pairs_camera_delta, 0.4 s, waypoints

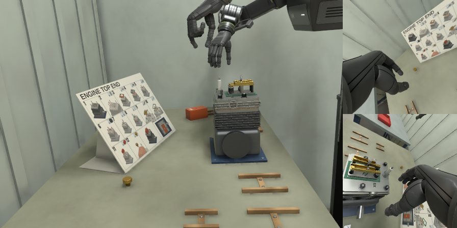R 191 -187 1107, 8 96 25, -64 24 -73, 67, tips 13 0 105, 18 79 106, 4 80 105, -10 81 102, -23 79 90. L 80 -188 807, 8 96 28, 99 -5 -11, 9, tips 13 -24 104, 13 -55 105, 5 -37 62, -8 -34 56, -18 -33 50. Base. Camera 1184, -8 -96 -27

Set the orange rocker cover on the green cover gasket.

R: position x=-26 y=-27 z=+86 rotation rx=+3.3 ry=+30.4 rz=+8.5 grip=+4 thumb thumb_x=+0 thumb_y=-2 thumb_z=-1 index index_x=+0 index_y=+2 index_z=+0 middle middle_x=+0 middle_y=+0 middle_z=+0 ring ring_x=+0 ring_y=+0 ring_z=+0 little little_x=-1 little_y=+3 little_z=-1 | L: position x=+0 y=+0 z=+0 rotation rx=-0.1 ry=+0.0 rz=+0.0 thumb thumb_x=+0 thumb_y=+0 thumb_z=+0 index index_x=+0 index_y=+1 index_z=+0 middle middle_x=+0 middle_y=+0 middle_z=+0 ring ring_x=+0 ring_y=+0 ring_z=+0 little little_x=+0 little_y=+0 little_z=+0 | base forward=+0 left=+0 turn_left=+0.0
